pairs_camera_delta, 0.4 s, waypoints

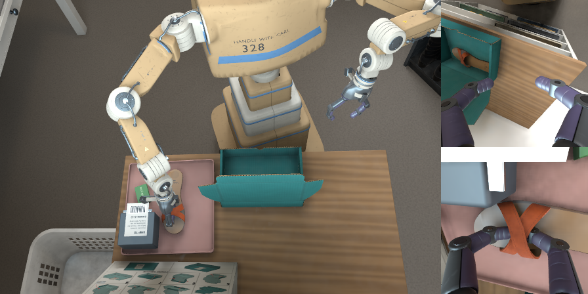R -165 242 1464, 10 60 80, 3 -80 60, 0, tips 0 -10 129, 0 2 130. L 386 -94 1327, -17 63 76, 95 -11 31, 58, tips 0 37 136, 0 -38 138. Base. Camera 2155, -11 -42 -90

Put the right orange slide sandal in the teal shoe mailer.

R: position x=+0 y=-28 z=-36 rotation rx=+5.9 ry=+0.0 rz=-0.8 thumb thumb_x=+0 thumb_y=+7 thumb_z=-3 index index_x=+0 index_y=-9 index_z=-5 | L: grip=-1 thumb thumb_x=+0 thumb_y=-1 thumb_z=+0 index index_x=+0 index_y=+0 index_z=+0 | base forward=+0 left=+0 turn_left=+0.0
